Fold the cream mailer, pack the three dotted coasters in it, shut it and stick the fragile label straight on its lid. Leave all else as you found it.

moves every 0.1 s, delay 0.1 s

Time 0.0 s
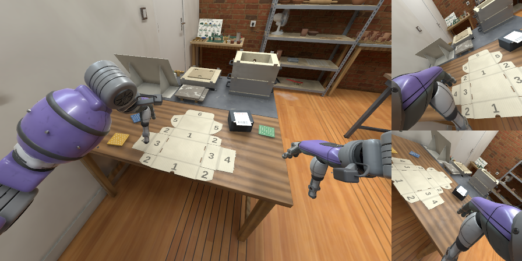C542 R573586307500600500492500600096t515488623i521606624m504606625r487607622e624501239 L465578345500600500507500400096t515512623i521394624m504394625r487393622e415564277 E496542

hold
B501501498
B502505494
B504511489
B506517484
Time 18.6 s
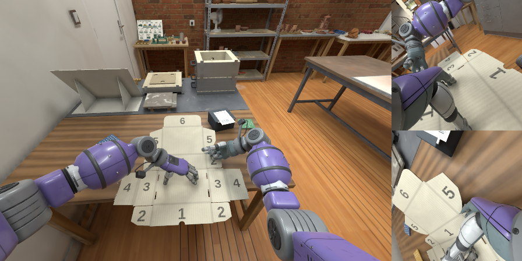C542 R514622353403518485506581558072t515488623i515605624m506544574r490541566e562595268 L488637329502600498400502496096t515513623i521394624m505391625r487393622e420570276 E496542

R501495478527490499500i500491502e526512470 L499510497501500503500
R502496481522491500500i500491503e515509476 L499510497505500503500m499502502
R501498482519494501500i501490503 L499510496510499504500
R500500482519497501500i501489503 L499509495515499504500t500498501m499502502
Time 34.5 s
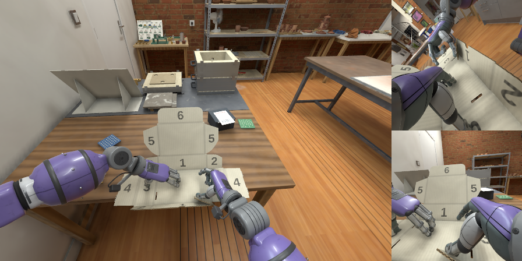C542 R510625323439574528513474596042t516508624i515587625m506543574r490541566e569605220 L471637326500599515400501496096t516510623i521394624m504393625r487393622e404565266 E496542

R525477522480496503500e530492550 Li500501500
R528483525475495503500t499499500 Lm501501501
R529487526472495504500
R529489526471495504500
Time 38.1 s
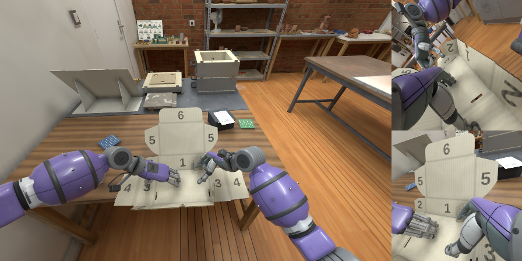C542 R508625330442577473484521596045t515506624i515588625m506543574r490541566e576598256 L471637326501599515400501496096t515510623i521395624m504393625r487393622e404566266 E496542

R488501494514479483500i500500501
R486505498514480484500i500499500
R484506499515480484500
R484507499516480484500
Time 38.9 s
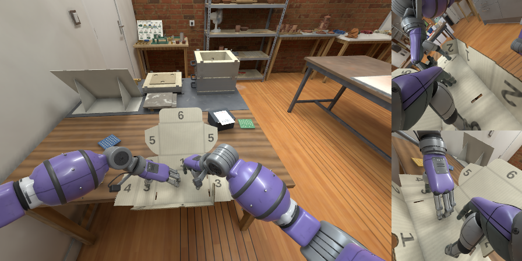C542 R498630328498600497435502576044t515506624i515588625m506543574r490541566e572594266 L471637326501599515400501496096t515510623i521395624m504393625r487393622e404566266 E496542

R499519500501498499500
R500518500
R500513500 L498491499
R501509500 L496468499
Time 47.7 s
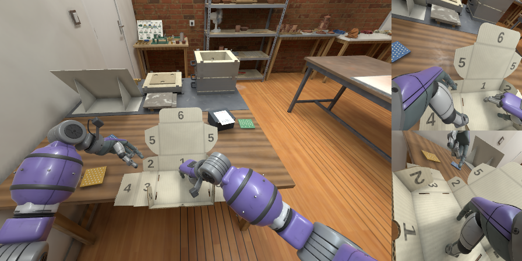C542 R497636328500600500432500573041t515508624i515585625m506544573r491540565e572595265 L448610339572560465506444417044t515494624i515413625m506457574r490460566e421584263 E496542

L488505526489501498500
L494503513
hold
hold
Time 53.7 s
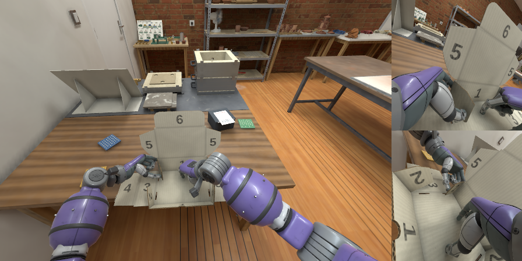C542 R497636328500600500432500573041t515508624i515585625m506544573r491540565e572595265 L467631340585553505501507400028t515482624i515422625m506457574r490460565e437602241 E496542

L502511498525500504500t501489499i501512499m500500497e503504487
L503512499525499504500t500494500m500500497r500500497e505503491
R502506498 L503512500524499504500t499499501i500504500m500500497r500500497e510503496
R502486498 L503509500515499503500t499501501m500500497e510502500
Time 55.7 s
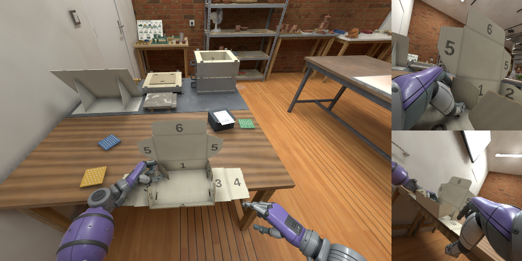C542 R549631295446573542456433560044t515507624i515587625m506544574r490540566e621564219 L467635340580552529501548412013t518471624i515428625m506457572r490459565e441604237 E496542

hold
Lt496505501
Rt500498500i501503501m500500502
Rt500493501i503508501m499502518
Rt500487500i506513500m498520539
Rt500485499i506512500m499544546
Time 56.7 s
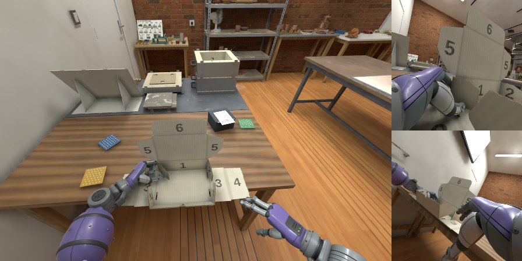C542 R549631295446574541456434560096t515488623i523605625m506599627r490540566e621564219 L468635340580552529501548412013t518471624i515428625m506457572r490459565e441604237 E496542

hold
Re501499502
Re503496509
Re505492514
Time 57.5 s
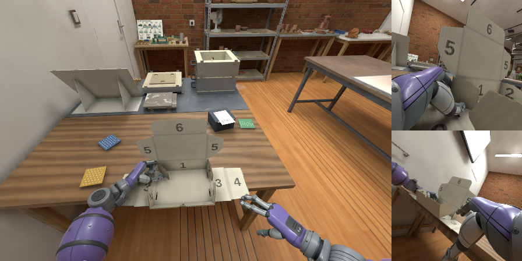C542 R549631295446573542456434560096t515488623i524603625m507607625r490540566e624560227 L468635340580552529501548412013t518470624i515428625m506457572r490459565e441604237 E496542

R503523500504507503500e490522500
R505545500507514506500e474548486
R503553500506512505500
R500550503503505502500
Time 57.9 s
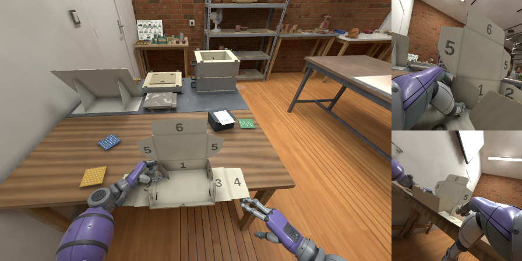C542 R551644295448567553468427560096t515488623i524603625m507607625r490540566e615575225 L467635340580552529501548412013t518470624i515428625m506457572r490459565e441604237 E496542

R499540511
R499531517
R499517524499501500500
R498504528
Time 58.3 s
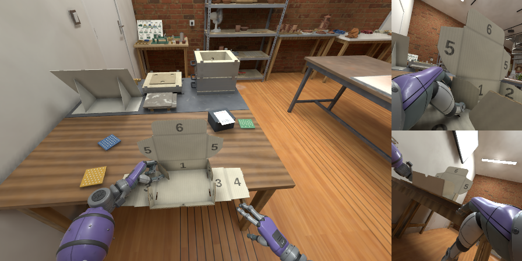C542 R550660301449566555470426560096t515487623i524603625m507607625r490540566e605586230 L468635340580552529501548412013t518470624i515428625m506457572r490459565e441604237 E496542

R499491521
R500481512
R501474505
R501470501500501500500
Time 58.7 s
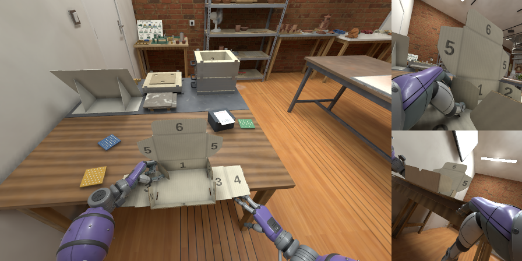C542 R550654309449566555470426560096t515488623i524603625m507607625r490540566e609583231 L468635340580552529501548412013t519470624i515428625m506457572r490459565e441604237 E496542

R499468500500503500500m499500500
R496468499499504501500e514484490
R491469499499506502500e510488487
R486471499499507502500m500501500
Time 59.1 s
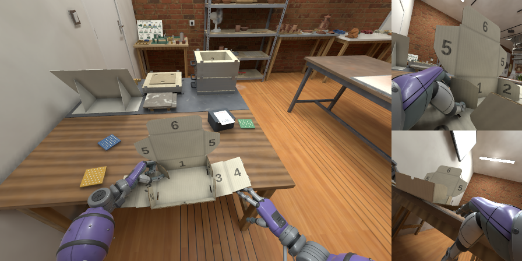C542 R549641309451566557473427563096t515487623i524603625m506606625r490540566e615576226 L467635340581552529501548412012t520470624i515428625m506457572r490459565e441604237 E496542

R481473498499509502500
R478477498498511502500
R475479498498512503500i501505498
R474480497499511503500i501506498
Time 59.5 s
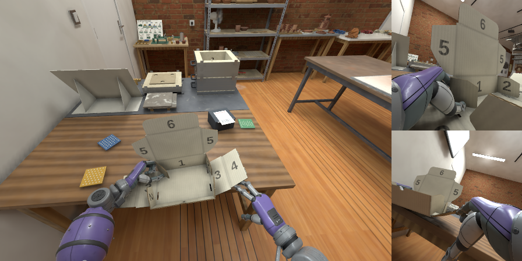C542 R541630308458567561485428568096t515487623i523601626m506606625r490540566e608582213 L467635340581552529501548412012t520469623i515428625m506457572r490459565e441604237 E496542

R472483497499512503500i501507498e453528462
R471487498499512503500i501507497e450526471
R471492500501513504500i501505498e451523480
R474496501504514505500i502504498
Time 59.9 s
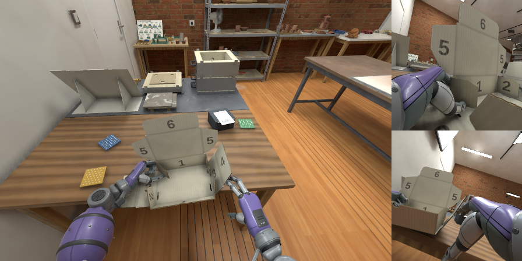C542 R529623307466566567502429570096t515487623i523606624m506606625r490540566e587593200 L467635340581552529501548412012t520469623i515428625m506457572r490459565e441604237 E496542

R478500502507515507500i502503499
R481503502510516508500i502501500
R481504503511516508500
R482504504510515508500i501498501e470514515
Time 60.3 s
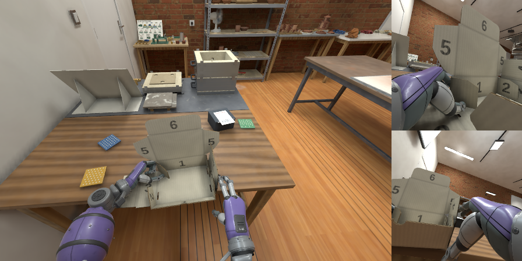C542 R521623309477554581526423558096t515487623i524610623m506606625r490540566e570600200 L468635340580552529501548412012t519470624i515428625m506457572r490459565e441604237 E496542

R488502503506509506500e483509513
R496501501502503502500i500498501
Ri500498501
hold
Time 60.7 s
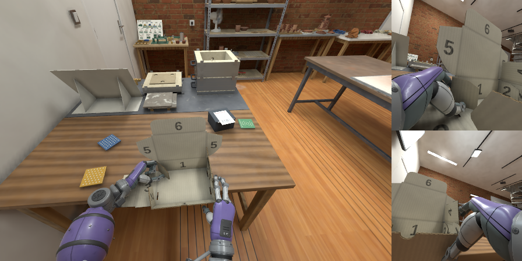C542 R517623310483546587538421549096t515487623i524607624m506606625r490540566e566602203 L468635340580552529501548412013t519470624i515428625m506457572r490459565e441604237 E496542

Rt500502501m500498500 L500502500
R501500502500499499500t500508501m500492500
R502499505500498499500t500511501i500499500m500488500
R503497507500497500500t500512501m500488500
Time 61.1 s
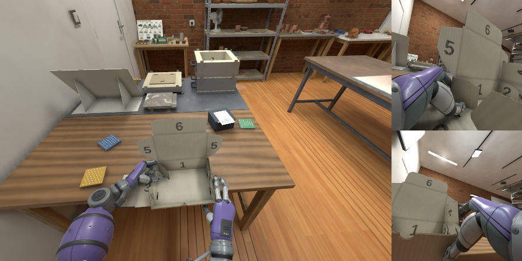C542 R517623311482546587536421549093t515495624i524606624m506599625r490540566e567602204 L468635340580552529501548412013t519470624i515428625m506457572r490459565e441604237 E496542

R503497507t500509500m500488500
R503496505500499500500t500512502i500490503m500497500r500500499
R502497503t501526501i499481505m500492500r500500497
R501497502t502529499i499480504m500492499
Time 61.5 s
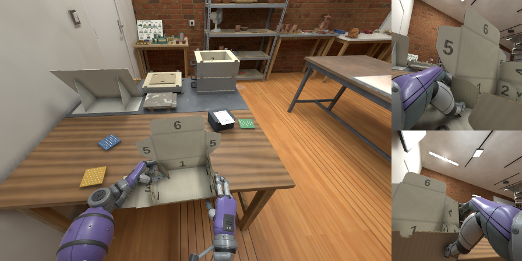C542 R519622313480546586535421550071t514508626i523598627m506589625r490540565e568602205 L468635340580552529501548412013t519470624i515428625m506457572r490459565e441604237 E496542

R501497502t502517500i500489502m500495500r500500497
R501498502t501513496i501485497m500488498r500500497
R501498502t501511496i500487496m500488498
R500497502r500500497
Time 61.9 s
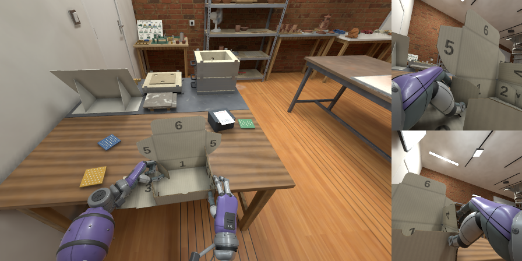C542 R519621313480546587535421550036t516527623i523581626m506575624r491540561e568602205 L467635340580552529501548412013t519470624i515428625m506457572r490459565e441604237 E496542

R500498502t500506498i500492498m500493500r500500497
R500499501t500501500i501495500m500497501
R500499501t500498501i501496500m500499501r499501498
R500499501t500498501
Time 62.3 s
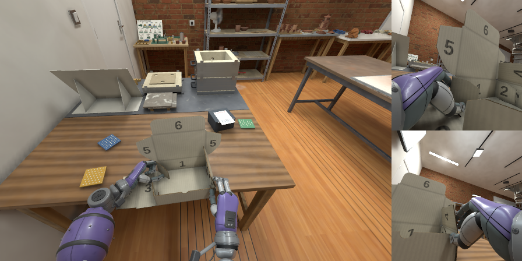C542 R519620314480546586535421550028t516530623i523577625m506570624r490541558e568602205 L467635340580552529501548412013t519470624i515428625m506457572r490459565e441604237 E496542

Rt500497501r500502500
Rt500497501i501499500m500501501r500501502
Rt499496501r500500503
Rt499494500i500506500m498506501r500499503
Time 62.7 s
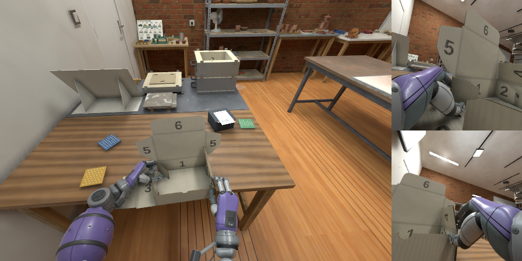C542 R520620314480546587535421550031t515527624i523576625m506571625r490542559e568602205 L467635340580552529501548412013t519470624i515428625m506457572r490459565e441604237 E496542

Rt498481499i500510499m498511500
Rt498483499i500513499
Rt498487499i500511499
Rt499494500i500505500
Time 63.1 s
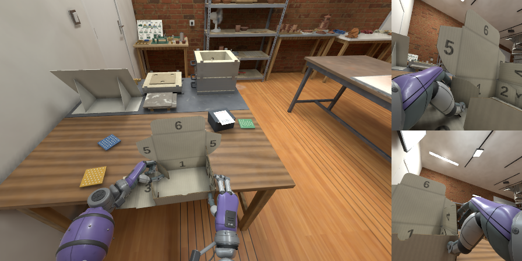C542 R519620314480546587535421550060t513510623i523589624m504581625r490541561e568602205 L467635340580552529501548412013t519470624i515428625m506457572r490459565e441604237 E496542

Ri501495501
Rt500504501
Rt501511501
Rt502517501
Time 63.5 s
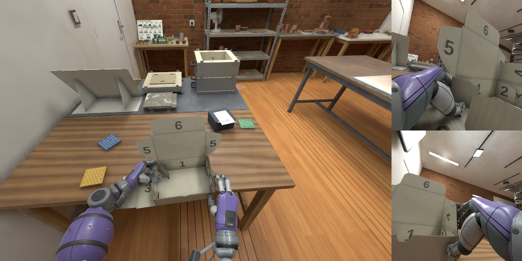C542 R519620314480546587535421550059t513510624i524586625m504582625r490541561e568602205 L467635340580552529501548412013t519470624i515428625m506457572r490459565e441604237 E496542

Rt503520499
Rt504517498
Rt503509498
Rt501496499
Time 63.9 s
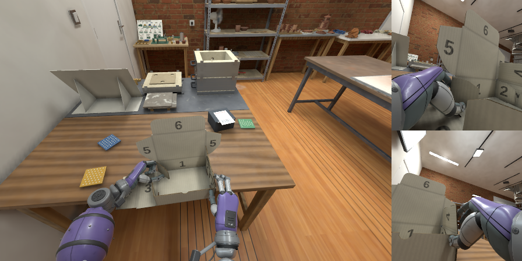C542 R519620314480546587535421550041t516527623i524586625m504582625r490541561e568602205 L467635340580552529501548412013t519470624i515428625m506457572r490459565e441604237 E496542

Rt500491499
Rt500497500i500499500
R499501500t500504501i500501500
Rt500504501i500502500m500502500
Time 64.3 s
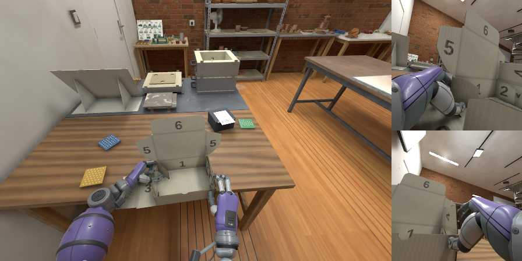C542 R519620314480546587535421550047t516522623i524586625m504582625r490541561e568602205 L467635340580552529501548412013t519470624i515428625m506457572r490459565e441604237 E496542

Rt500502500i500502500m500503500
R500501500i500502500
Rm500499500
Rm500497500
R499501500
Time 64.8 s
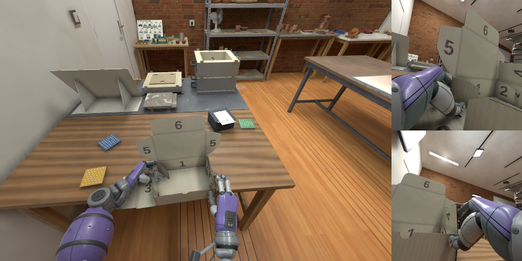C542 R519620314480546587535421550047t516524623i523589625m504583625r490541561e568602205 L467635340580552529501548412013t519470624i515428625m506457572r490459565e441604237 E496542

Rt500500501
Rt500499501i501500500
R500500500
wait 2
R499500501502497499500t500490500i501504500m501504500r500500502
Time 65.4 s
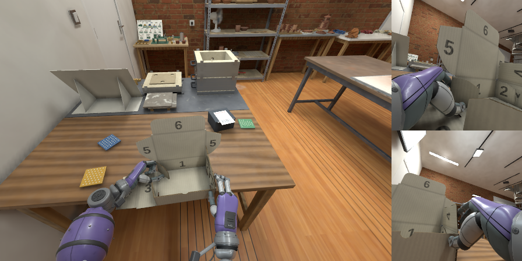C542 R519620314480546587535421550047t515523624i524590625m504581625r490541561e568602205 L467635340580552529501548412013t519470624i515428625m506457572r490459565e441604237 E496542

R498500501504494497500t500483500i501505500r500499503
R498500501505492497500t500481500m502504500r500499504
R498500501504492497500t500491500
R498501501503490495500t500499500r500500502
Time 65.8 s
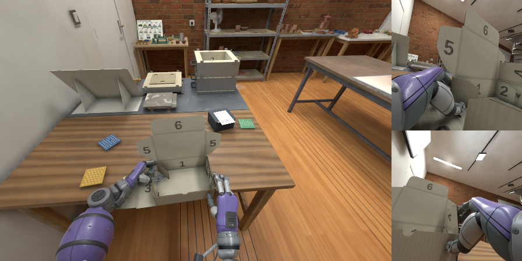C542 R518620314474542587528417548068t515507624i524595625m505585625r490540564e575602209 L467635340580552529501548412013t519470624i515428625m506457572r490459565e441604237 E496542

R498501502503488493500
R498502502502486492500
R497502502501486491500i500499500
R497502501501486491500
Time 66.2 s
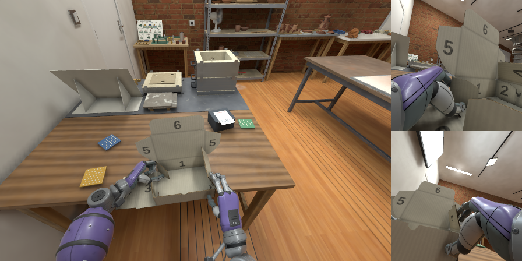C542 R517620314463542583511413549068t515507624i524595625m506586625r490540566e585599215 L467635340580552529501548412013t519470624i515428625m506457572r490459565e440604237 E496542

R496502501500486491500
R496503502500486491500i501498501
R497502502500487491500t500502501
R499502502500492494500t500508500i501495501m500497500r500500499
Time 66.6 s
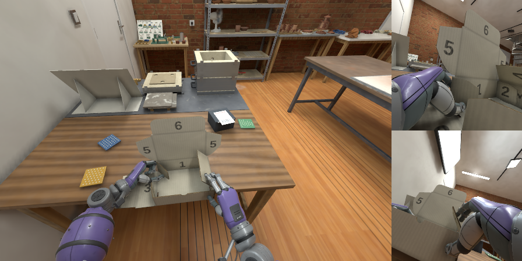C542 R516622314453547575489413548067t516508624i523594625m506586625r490540566e594595222 L467635340580552529501548412013t518471624i515428625m506457572r490459565e440604237 E496542

Rt500509500i501495500r500500498
Rt499508500m500497500r500500497
Ri500495500m500498500
Rt499507500m500498500
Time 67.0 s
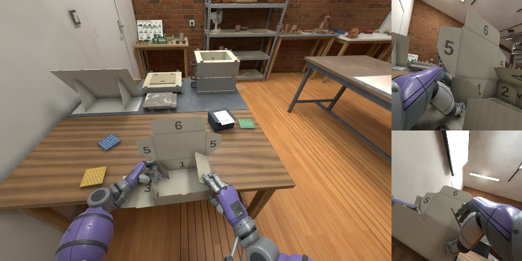C542 R515622314451549572484414548062t515511624i523593625m506583625r490540563e596594223 L467635340580552529501548412013t518471624i515428625m506457572r490459565e440604237 E496542

R499500501500499498500i500495501r500501498
R498499503497496494500
R498499504495493489500i501495500r500501497
R497500504494491487500t500504500i501497500
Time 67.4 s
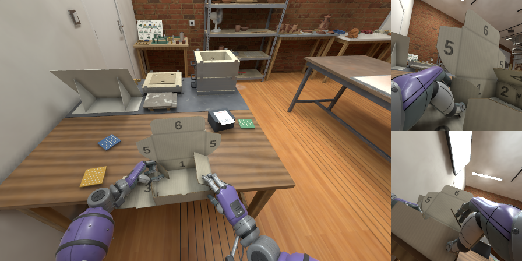C542 R515622315451554568476416550058t515513625i523590626m506581625r490541561e597593223 L467635340580552529501548412013t518471624i515428625m506457572r490459565e440604237 E496542

R495500504493491487500t500502500i501499500
R494501504492492487500t499501500r500500501
R496504503491493487500t499500500i500501500m501501501
R499509504488497488500r500499502
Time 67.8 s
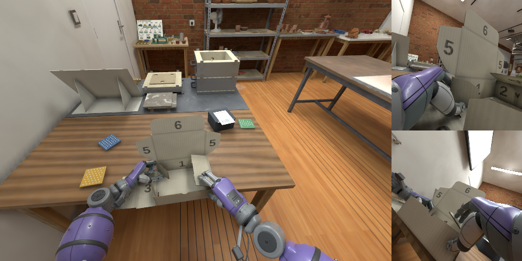C542 R513622316456570556455429554057t515513625i523588626m506582625r490542560e582600214 L467635340580552529501548412013t518470624i515428625m506457572r490459565e440604237 E496542

R500511505487501490500r500499502
R501508504491502493500t500499500r500499502
Rr500500502
Rr500500502
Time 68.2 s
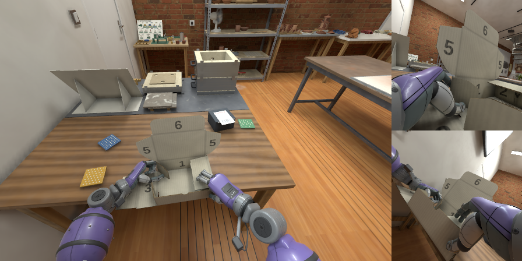C542 R514626317465582545447443562058t515513625i523589626m507583626r490540562e570604212 L467635340580552529501548412013t518470624i515428625m506457572r490459565e441604237 E496542

hold
R500501500499499500500
R501499500496494496500
R502497499492489492500i500501500
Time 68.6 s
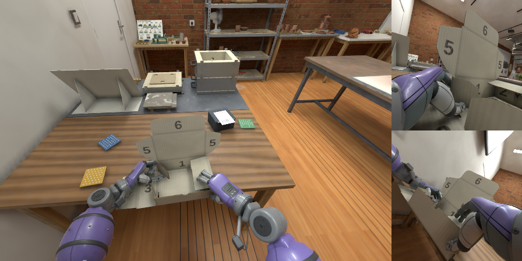C542 R514626317465584542443446562059t515513625i523589626m507584626r490540564e572604214 L467635340580552529501548412013t518470624i515428625m506457572r490459565e441604237 E496542

R503497499490488491500t500495500i500497500m500502500r500500502e513499526
R503497499490487491500m500502499
R502497499493490493500
Rm499500499
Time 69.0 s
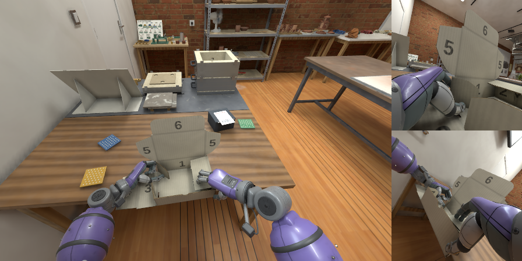C542 R515625315471592525427461556064t515508625i523586626m507588625r490540566e578603225 L467635340580552529501548412013t518470624i515428625m506457572r490459565e441604237 E496542

R500500500499499500500m499498500
hold
Rm500497500
L500500500500500500500
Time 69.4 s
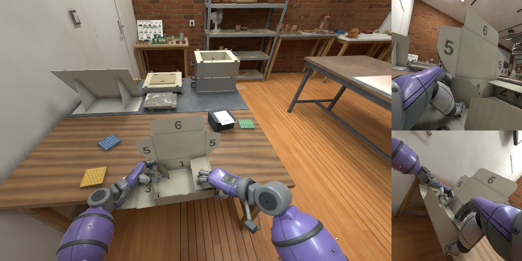C542 R515625315470592524426462556064t515508625i523586626m506588625r490540566e578603226 L467635340580552529501548412013t518470624i515428625m506457572r490459565e441604237 E496542

Rm500497500
R500500500m500497500
hold
Rm501497501
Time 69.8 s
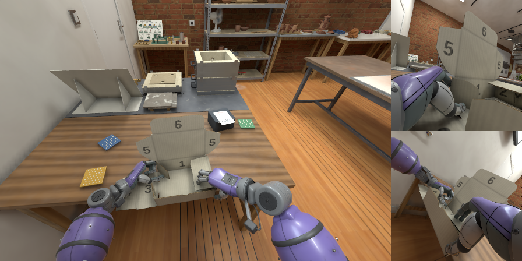C542 R515624315470592524426462556064t515508625i523586626m506587625r490540566e578603226 L467635340580552529501548412015t518472624i515428625m506457572r490459565e441604236 E496542

R500501500499499499500
R501500499496495496500m501497500 L501503500
R502499500494490494500 L502504500500501500500e495499501
R503499503495486495500 Le495499501
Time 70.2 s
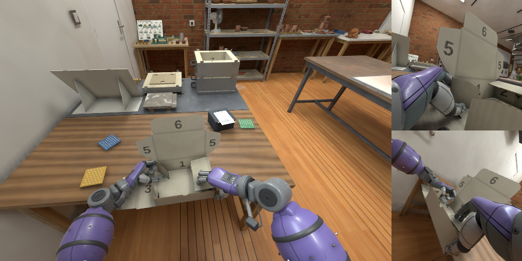C542 R516624315473595518421468552063t515508625i523586626m507586625r490540566e580602231 L468635340581551529501548412014t518472624i515428625m506457572r490459565e440604237 E496542

R503500504497483496500
R502500505498482497500m499498500
R502500506499482497500
R502501508499482498500
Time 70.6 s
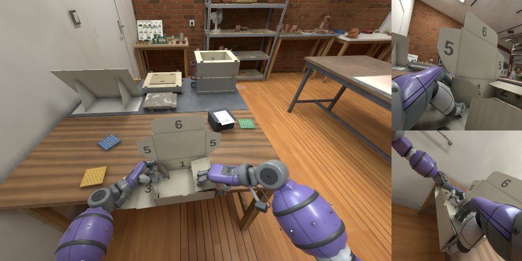C542 R517624316475596509408473530062t515508625i523586626m506584625r490540566e585598244 L468635340581551529501548412014t519472624i515428625m506457572r490459565e439604237 E496542

R501501510499482499500
R501501512500483500500m500500501
R500501514500483500500m500501501
R499501518499484499500
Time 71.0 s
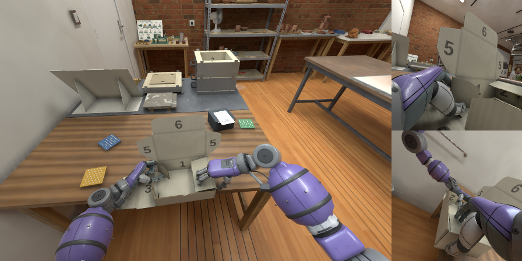C542 R517624321474597502404474505063t515508625i523586626m506585626r490540566e584594257 L468635340581551529501548412014t519472624i515428625m506457572r490459565e439604237 E496542

R498500518500487499500m500501500
R498500510500494500500
hold
R500501500500500500500
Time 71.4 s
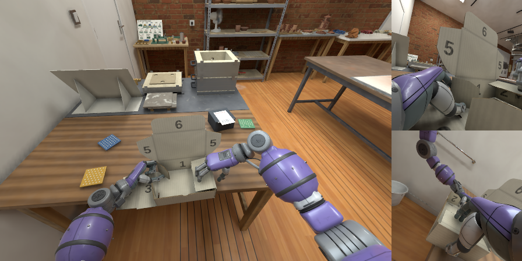C542 R517624325474597498404474493063t515508625i523586626m506586626r490540566e581591265 L468635340581551529501548412014t519472624i515428625m506457572r490459565e439604237 E496542

hold
hold
R501501500t500503500i500497500m500495500
Ri500496500
R500502501t500503500
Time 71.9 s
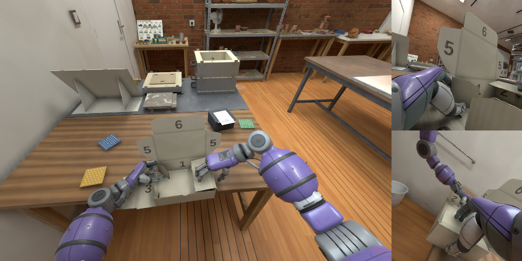C542 R517624325474597498404474493060t515510625i523584626m506585626r490540566e581591265 L468635340581551529501548412014t519472624i515428625m506457572r490459565e439604237 E496542

R498502501500501499500t500503500i500496500m500495500
R497503502500501497500t500503500i500496500m500495500
R496503502501500495500t500504500i500496500m500495500
R495504503503500495500i500495500m500499500
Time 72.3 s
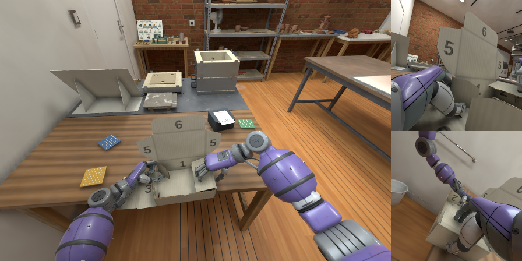C542 R516625326478597499403478493052t515513625i523579626m507581626r490540566e580591266 L468635340581551529501548412014t519472624i515428625m506457572r490459565e439604237 E496542

R496504502505501495500t500504500i500495500m500501500 L501502499499501501500
R497505501506501495500t500504500i500499500
R499505500507501494500t500504500
R500505500507501493500t499500500i500499500m500499500 L500503500
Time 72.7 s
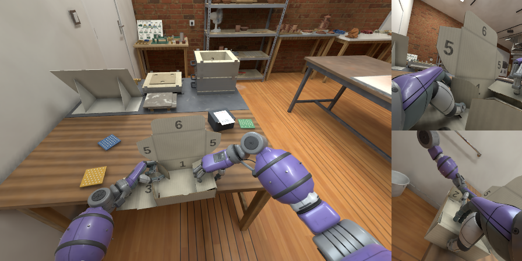C542 R515626327485599507401485493047t516517625i523577626m507582626r490540566e580592265 L468635340581552528500548412014t519471624i515428625m506457572r490459565e439604237 E496542

R501506499507501493500t500506499i500494499m499496499r500500499
R501506499507501494500t500506499r500500498
R502506499507501495500t500507498m500496499
R502505500507500496500t500505499i500495500m500497500r500500498
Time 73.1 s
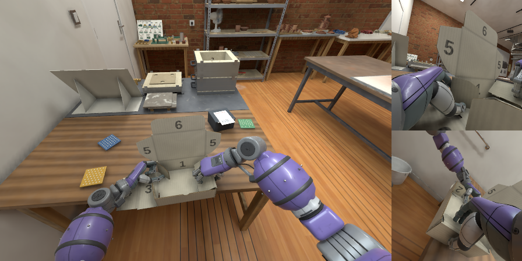C542 R516628327494598518400495494040t515521624i524574625m506578625r490541564e582592262 L468635340581552528500548412014t519471624i515428625m506457572r490459565e439604237 E496542

R503504499507500498500i500495500
R503504499507500500500t501503500i500494499m500498500
R504504500506500500500t501503500m500498500
R505503500504498498500t501503500i499495499
